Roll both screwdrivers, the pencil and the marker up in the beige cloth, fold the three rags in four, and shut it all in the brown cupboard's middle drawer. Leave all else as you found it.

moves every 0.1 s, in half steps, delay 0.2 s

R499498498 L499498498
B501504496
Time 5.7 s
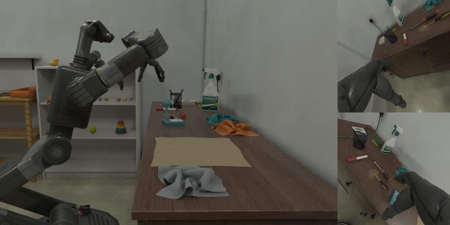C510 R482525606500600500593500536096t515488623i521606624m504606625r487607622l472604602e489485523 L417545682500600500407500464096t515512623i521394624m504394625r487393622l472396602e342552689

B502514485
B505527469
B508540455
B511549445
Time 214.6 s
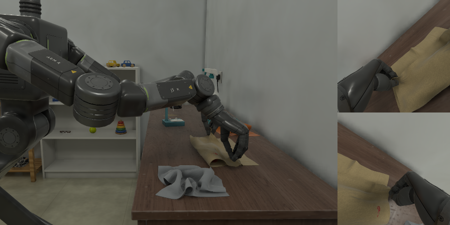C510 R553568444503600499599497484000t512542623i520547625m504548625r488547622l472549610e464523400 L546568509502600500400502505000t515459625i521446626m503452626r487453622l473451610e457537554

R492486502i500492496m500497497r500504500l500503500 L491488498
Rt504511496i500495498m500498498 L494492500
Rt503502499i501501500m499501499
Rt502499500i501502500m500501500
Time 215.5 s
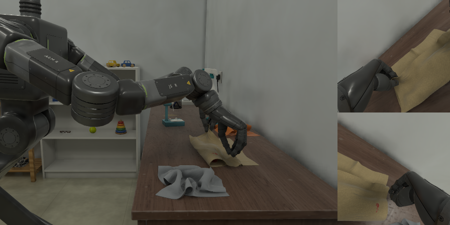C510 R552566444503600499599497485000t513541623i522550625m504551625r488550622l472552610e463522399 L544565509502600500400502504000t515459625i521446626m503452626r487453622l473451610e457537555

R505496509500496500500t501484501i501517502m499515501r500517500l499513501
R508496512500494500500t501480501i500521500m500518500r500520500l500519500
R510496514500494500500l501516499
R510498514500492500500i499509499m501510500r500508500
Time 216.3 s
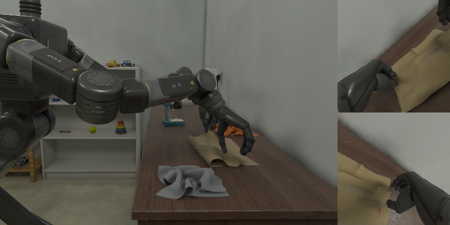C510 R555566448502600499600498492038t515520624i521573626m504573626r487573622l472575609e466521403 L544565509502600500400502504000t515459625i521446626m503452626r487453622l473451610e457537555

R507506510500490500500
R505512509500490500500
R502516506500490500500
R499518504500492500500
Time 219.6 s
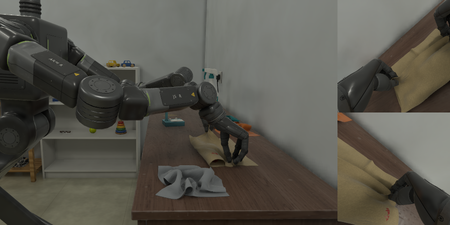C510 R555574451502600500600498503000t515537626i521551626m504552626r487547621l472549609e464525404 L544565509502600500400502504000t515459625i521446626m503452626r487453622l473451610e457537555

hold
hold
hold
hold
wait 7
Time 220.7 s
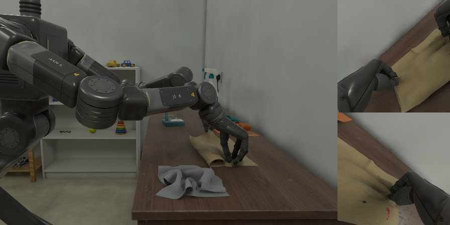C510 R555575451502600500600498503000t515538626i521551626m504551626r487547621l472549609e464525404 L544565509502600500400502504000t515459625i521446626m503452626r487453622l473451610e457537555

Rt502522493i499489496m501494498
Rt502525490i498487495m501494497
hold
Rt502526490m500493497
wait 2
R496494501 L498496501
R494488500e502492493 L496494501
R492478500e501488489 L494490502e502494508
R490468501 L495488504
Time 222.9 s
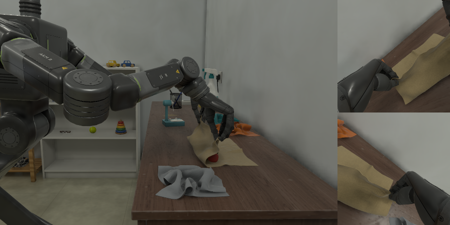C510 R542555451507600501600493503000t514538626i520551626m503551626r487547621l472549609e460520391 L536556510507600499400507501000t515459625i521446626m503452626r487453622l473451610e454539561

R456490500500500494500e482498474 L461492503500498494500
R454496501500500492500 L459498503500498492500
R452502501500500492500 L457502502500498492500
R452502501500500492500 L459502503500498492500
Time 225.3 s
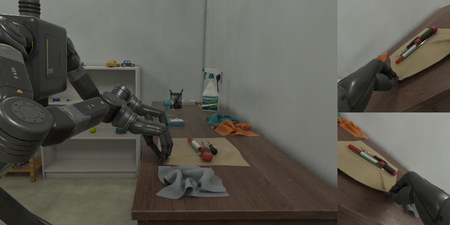C510 R501573451534594502594466503000t514538626i520551626m503551626r487547621l472549609e434534374 L498573511534594501406534497000t515459625i521446627m503452626r487453622l473451610e421559577

hold
R498498501
Rt503525490l500501500
Rt502514494i501496498m501502498r499508502l498507502
R498496501t501493499i502513501m501512500r499518502l498520502
R498494501t501478499i501524500m501523501r499527501l501527500
Rt501475499i500525499m500519500r500520500l501520499
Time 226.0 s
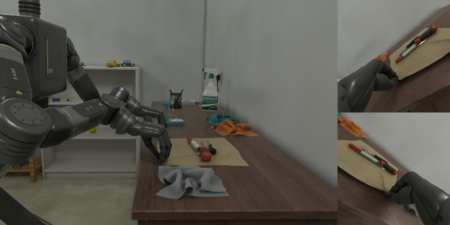C510 R500573451534594501594466503000t514538625i520551626m504553625r487551622l471553610e434535374 L497573511535594501406535497000t515458625i521446627m503452626r487453622l473451610e420559577

R501494502m500514499r502509499
R501494502t500493500m500508499r501507499l501507499
R499494502
R498494501
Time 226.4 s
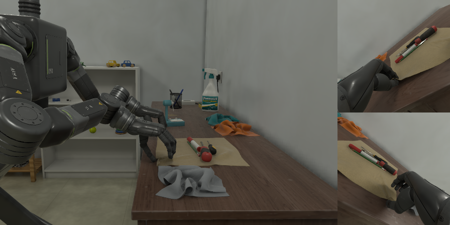C510 R500573451534594501594466503045t515515624i521577626m504575625r487574622l471576610e434534374 L497573511535594501406535497000t515458625i521446627m503452626r487453622l473451610e420559577

hold
hold
hold
R502492501499500502500
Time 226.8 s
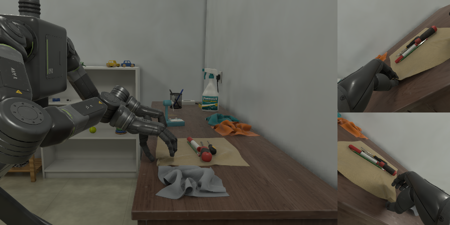C510 R500572451534594501594466503048t515515625i521578626m504578625r487579622l472581609e434534374 L497573511535594501406535497000t515458625i521446627m503452626r487453622l473451610e420559577

R507484502499500504500
R514472504498502509500
R523464506499504513500
R537462512501506516500e549482526
R549466517499506519500
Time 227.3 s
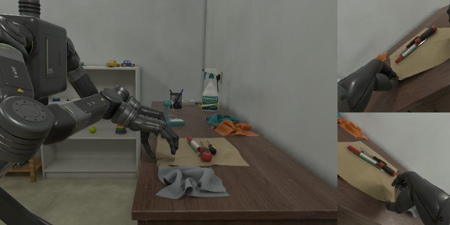C510 R502568451529596500596471502048t515515625i521578626m504578625r487579622l472581609e438533376 L497573511535594501406535497000t515458625i521446627m503452626r487453622l473451610e420559577

R558472521499506519500
R563476524501508518500
R565482523501508518500
R564488521501508518500
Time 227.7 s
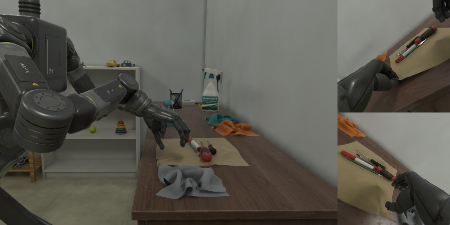C510 R511563454519598499598481498048t515515625i521578626m504578625r487579622l472581609e448530383 L497573511535594501406535497000t515458625i521446627m503452626r487453622l473451610e420559577

R564496521501508516500
R564504521500508515500
R557510519501506510500e536488546
R550510515500506508500
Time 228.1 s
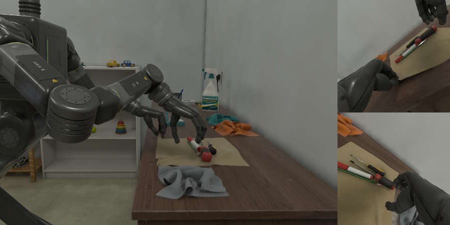C510 R523562458506600499600494493048t515515625i521578626m504578625r487579622l472581609e457528394 L497573511535594501406535497000t515458625i521446627m503452626r487453622l473451610e420559577

R534508511500504506500
R521504509501502504500
R509500504
R502498499500500500500
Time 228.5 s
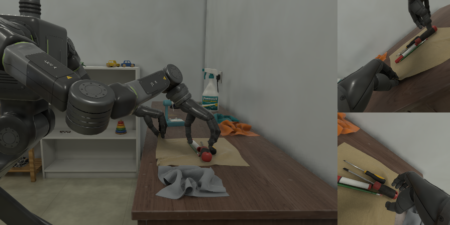C510 R532564462500600499599500489048t515515625i521578626m504578625r487579622l472581609e462527400 L498573512535594501406535497000t515458625i521446627m503452626r487453622l473451610e420559577

hold
R498498501
hold
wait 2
R500500500
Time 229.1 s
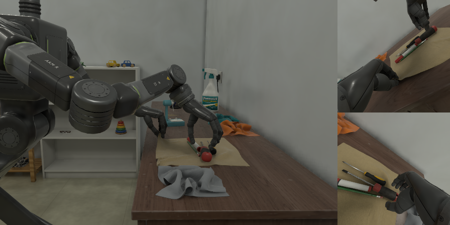C510 R533564462500600499599500489048t515515625i521578626m504578625r487579622l472581609e462527401 L498573512535594501406535497000t515458625i521446627m503452626r487453622l473451610e420559577

R504502499500496500500
R508508498502490499500
R511514495501488498500
R509522495501490498500
R507526496500492500500
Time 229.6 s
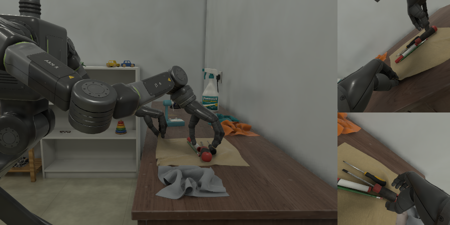C510 R535566461500600500600500495048t515515625i521578626m504578625r487579622l472581609e462527400 L498573512535594501406535497000t515458625i521446627m503452626r487453622l473451610e420559577

R502528499
R500524500
R498518501
R498510501
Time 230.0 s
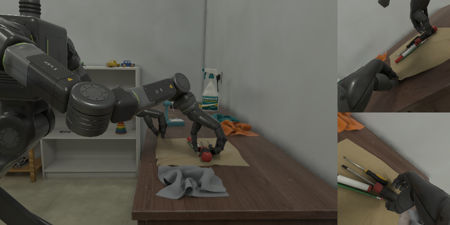C510 R536571461500600500600500498048t515515625i521578626m504578625r487579622l472581609e461529400 L498573512535594501406535497000t515458625i521446627m503452626r487453622l473451610e420559577

hold
R498500501
hold
hold
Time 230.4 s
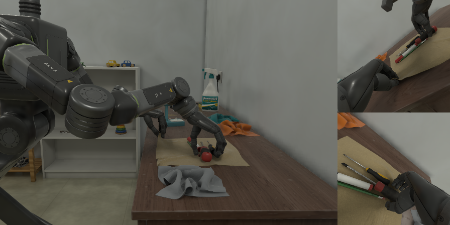C510 R536573461500600500600500498048t515515625i521578626m504578625r487579622l472581609e460530400 L498573512535594501406535497000t515458625i521446627m503452626r487453622l473451610e420559577

Rt500507500i500495500m500495500r500494500l500495500
hold
Rt500506500i500495500r500494500l500495500
Rt500505500i500494500m500495500r500494500l500495500
Rt499505500i500495500r500494500l500495500
Rt499505500i500494500m500496500r500494500l500495500
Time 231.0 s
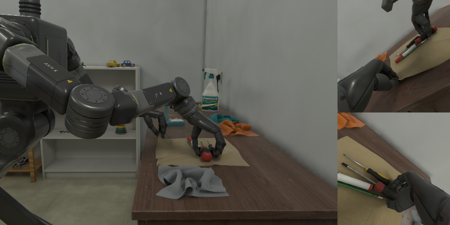C510 R536573461500600500600500498035t516522625i521572626m504573625r487572622l472575609e460530400 L498573512535594501406535497000t515458625i521446627m503452626r487453622l473451610e420559577

Rt500505500i500494500m500495500r500494500l500495500
Rt500500499i500499499r500494500l500495500
Rt501507498i500497499m500499500r500497499l500495500
Rt501519495i500492498m500499499r500497499
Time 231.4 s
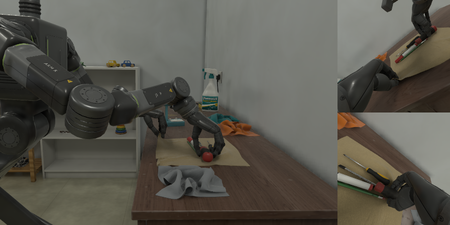C510 R536573461500600500600500498029t515523625i521567626m504568625r487565622l472569609e460530400 L498573512535594501406535497000t515458625i521446627m503452626r487453622l473451610e420559577

Rt502530491i500487497m500496498
Rt502531489i499484495m500494497r501496499
Rt502530490m500493498
Rt502529490i499483495r501495498
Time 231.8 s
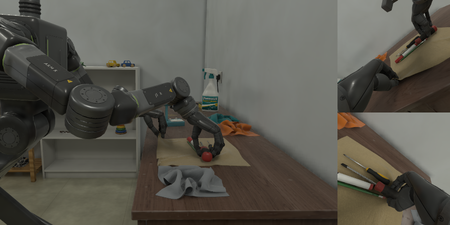C510 R536573461500600500600500498027t515526624i521568626m504568625r487565622l472565609e460530400 L498573512535594501406535497000t515458625i521446627m503452626r487453622l473451610e420559577

hold
hold
hold
hold
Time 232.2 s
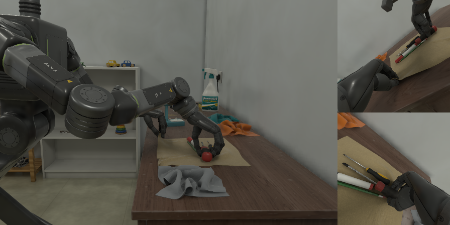C510 R536573461500600500600500498026t516526624i521567625m504568625r487564622l472565609e460530400 L498573512535594501406535497000t515458625i521446627m503452626r487453622l473451610e420559577

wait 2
R498494501
R498490501
R498480501
R498474499t500529490r500497499
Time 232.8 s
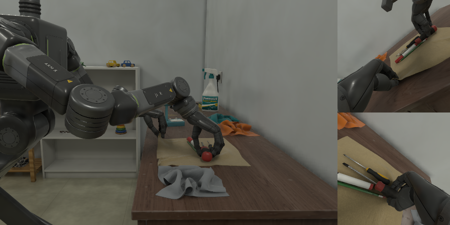C510 R536572461500600500600500498026t516526624i521567626m504568625r488564621l472565609e460529400 L498573512535594501406535497000t515458625i521446627m503452626r487453622l473451610e420559577

R498466499
R496464499
R490468501499498498500
R480476502499496498500
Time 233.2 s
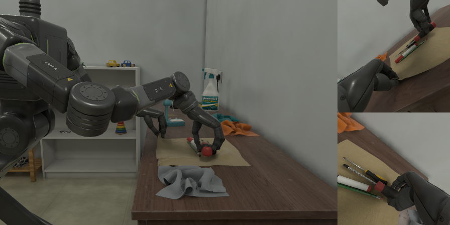C510 R536567461500600500600500498026t515526625i521567626m504568625r487564621l472565609e461528400 L498573512535594501406535497000t515458625i521446627m503452626r487453622l473451610e420559577

R471486500500494500500
R465494500501492502500
R465500500500490500500e487498477
R467504501500490500500
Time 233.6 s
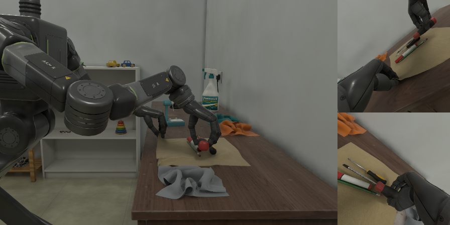C510 R530564461500600500600500502026t515526624i521567626m504568625r487564621l472565609e460527397 L497573512535594501406535497000t515458625i521446627m503452626r487453622l473451610e420559577

R475508501
R484514501
R492514500
R496510501
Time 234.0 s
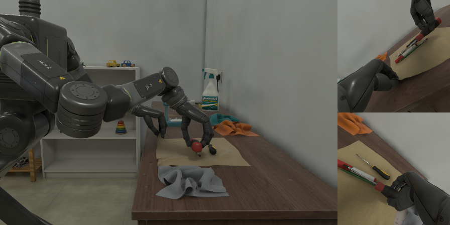C510 R526566461500600500600500506026t515526624i521567626m504568625r487564621l472565609e458528394 L497573511535594501406535497000t515458625i521446627m503452626r487453622l473451610e420559577

hold
hold
hold
R498498501
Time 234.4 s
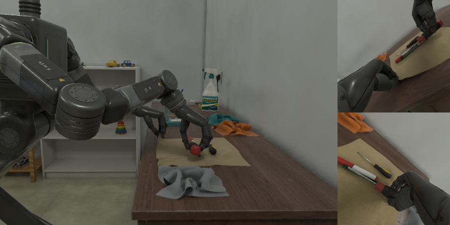C510 R526568461500600500600500506026t515526624i521567626m504568625r487564621l472565609e457529394 L498573512535594501406535497000t515458625i521446627m503452626r487453622l473451610e420559577

R498500501
R498504501
R498508501
R498512501502500499500
R498514501t499529490r501497499
R498514501
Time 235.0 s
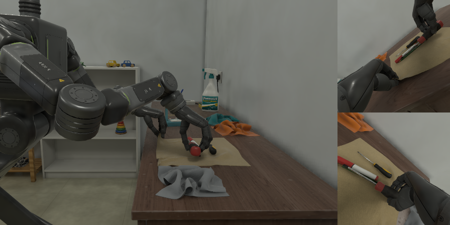C510 R526569461500600500600500506026t515526624i521567626m504568625r487564621l472565609e457529394 L498573512535594501406535497000t515458625i521446627m503452626r487453622l473451610e420559577

R498512501
R499506502
R500504500m501492497
hold
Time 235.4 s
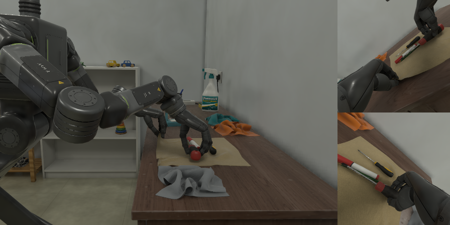C510 R526572461500600501600500506026t514526624i521567626m504568625r488565622l472565609e456531394 L498573511535594501406535497000t515458625i521446627m503452626r487453622l473451610e420559577

R498500501
hold
hold
Rt500515496i500491498m500496499r500498499
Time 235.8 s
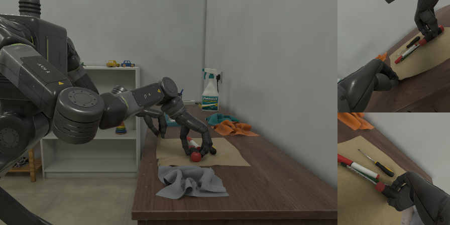C510 R526573461500600501600500506026t514526624i521567626m504568625r488565622l472565609e456531394 L498573511535594501406535497000t515458625i521446627m503452626r487453622l473451610e420559577

Rt501500500i500499500m500499500r500499500
Rt500499500i500501500m500501500r500501500l500501500
Rt500499500i500502500m500502500r500502500l500502500
Rt499499500i500502500m500503500r500503500l500503500
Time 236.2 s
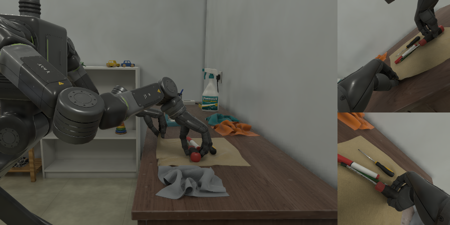C510 R526573461500600501600500506030t515524625i521569626m504569625r488566622l472565609e456531394 L498573512535594501406535497000t515458625i521446627m503452626r487453622l473451610e420559577

Rt499498500i500503500m500503500r500503500l500504500
Rt500495500i500505500m500504500r500507500l500509500
Rt500496500i500503500m500502500
Rt501498500
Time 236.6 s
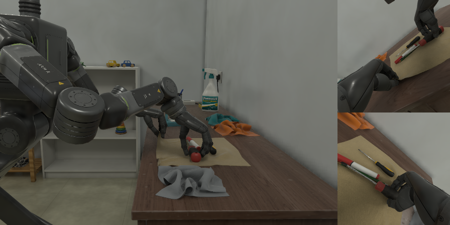C510 R526573461500600500600500506036t514522625i521572626m504573625r487570622l472570609e456531394 L498573512535594501406535497000t515458625i521446627m503452626r487453622l473451610e420559577

hold
hold
hold
Rl501500500
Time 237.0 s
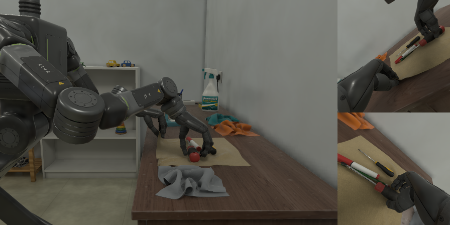C510 R526573461500600500600500506039t515519625i521574626m504574625r487574622l472575609e456531394 L498573512535594501406535497000t515458625i521446627m503452626r487453622l473451610e420559577

Rt500501500
hold
hold
hold
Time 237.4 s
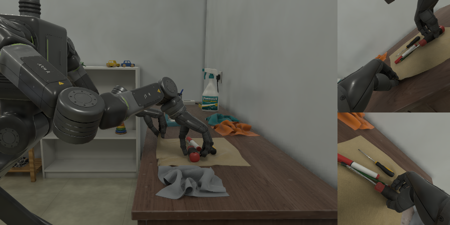C510 R526573461500600500600500506039t515520625i521574626m504574625r487574622l473576609e456531394 L498573512535594501406535497000t515458625i521446627m503452626r487453622l473451610e420559577

R498492501
R498486501
R500472500500502500500
R500462500
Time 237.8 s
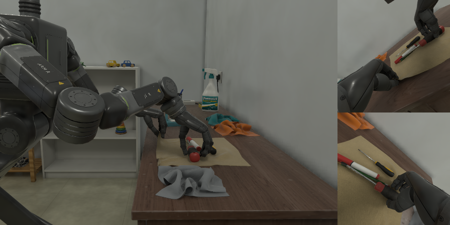C510 R526571461500600500600500506038t515520625i521574626m504574625r487574622l473575609e456530394 L498573512535594501406535497000t515458625i521446627m503452626r487453622l473451610e420559577

R506460507
R513466517498502501500
R525478528
R533488536500504500500
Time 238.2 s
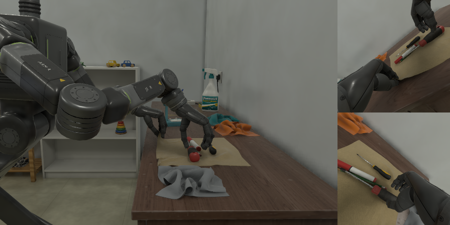C510 R527565462500600500600500504038t515520625i521574626m504574625r487574622l473575609e459528396 L497573511535594501406535497000t515458625i521446627m503452626r487453622l473451610e420559577

R538496539500504500500
R540498538500504500500
R540498538499504498500
R538498539499504498500e524486549
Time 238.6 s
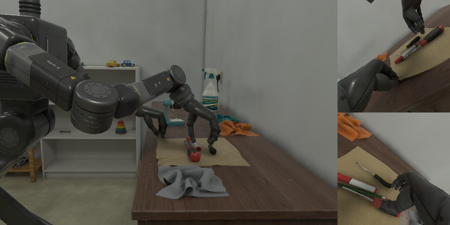C510 R535564469499600500600501502038t515520625i521574626m504574625r487574622l473575609e464527405 L498573512535594501406535497000t515458625i521446627m503452626r487453622l473451610e420559577

R532502532
R523508523500502500500
R512510513502502499500
R504508507
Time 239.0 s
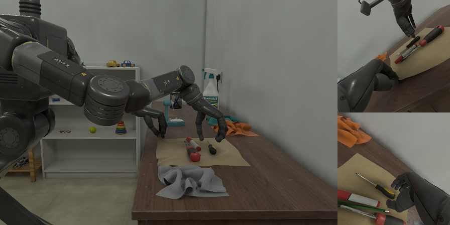C510 R542566476500600500600500500038t515520625i521574626m504574625r487574622l473575609e468525414 L498573512535594501406535497000t515458625i521446627m503452626r487453622l473451610e420559577

R501504502
hold
hold
hold
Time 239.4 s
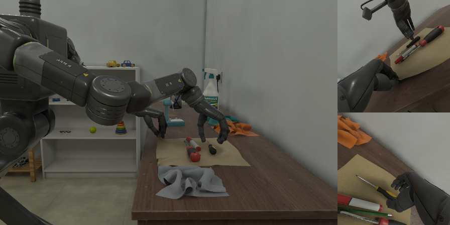C510 R542567477500600500600500499038t515520625i521574626m504574625r487574622l473575609e468526415 L498573512535594501406535497000t515458625i521446627m503452626r487453622l473451610e420559577

R498500499
R499504498
R500510500
R501516502
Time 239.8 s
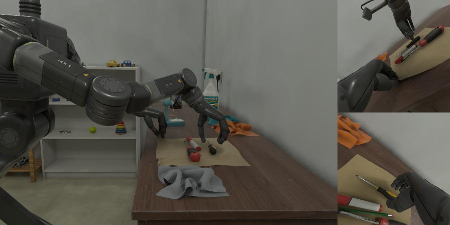C510 R542567477500600500600500499038t515520625i521574626m504574625r487574622l473575609e468526415 L498573512535594501406535497000t515458625i521446627m503452626r487453622l473451610e420559577

R501520502
R501522502
R500522500
R498520501499498498500
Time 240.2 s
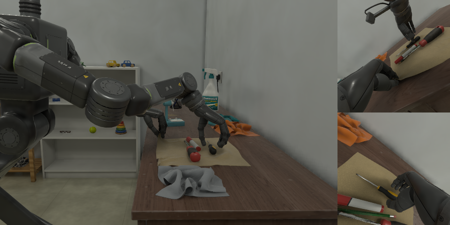C510 R543571477500600500600500499038t515520625i521574626m504574625r487574622l473575609e467527416 L498573512535594501406535497000t515458625i521446627m503452626r487453622l473451610e420559577

R498514499
R500508500
hold
hold
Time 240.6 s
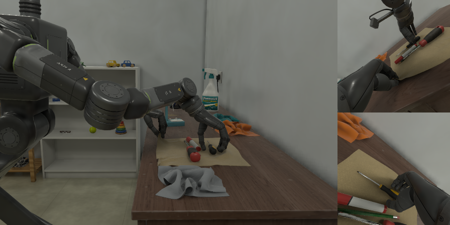C510 R543574477501600500600499500038t515520625i521574626m504574625r487574622l473575609e466529416 L498573512535594501406535497000t515458625i521446627m503452626r487453622l473451610e420559577

R498498499
hold
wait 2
Rt500504500i500496500m500497500r500497500l500498500
Rt500506500i500493500m500495500r500494500l500496500
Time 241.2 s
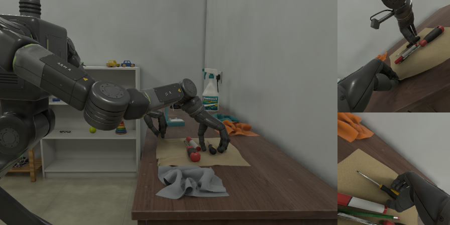C510 R543575477501600500600499500038t515520625i521574626m504574625r487574622l473575609e466529416 L498573512535594501406535497000t515458625i521446627m503452626r487453622l473451610e420559577

Rt500506500m500495500l500496500
Rt500506500i500493500m500495500r500494500l500495500
Rt500506500i500493500m500495500r500494500l500495500
Rt500505500i500493500m500495500r500494500l500495500
